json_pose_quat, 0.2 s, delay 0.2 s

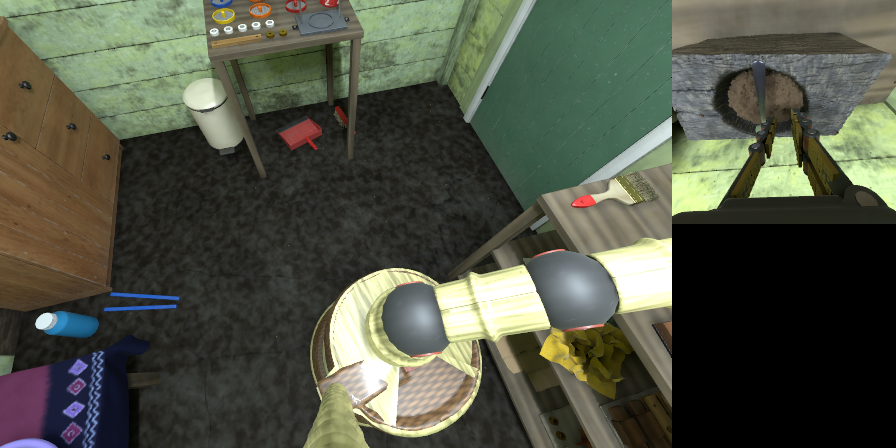R -250 -905 985, -11 -46 -88, 96 -26 1, 24. Base. Head -25 64. Camera 24 156 1492, 40 -18 -90, -42 -91 -1
{"arm": {"position": [-0.250, -0.905, 0.985], "rotation": [0.153, 0.771, 0.588, -0.191], "gripper": 0.024}, "base": [0.000, 0.000, 0.000], "head": [-0.438, 1.118]}

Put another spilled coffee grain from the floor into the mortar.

{"arm": {"position": [-0.248, -0.901, 0.984]}}
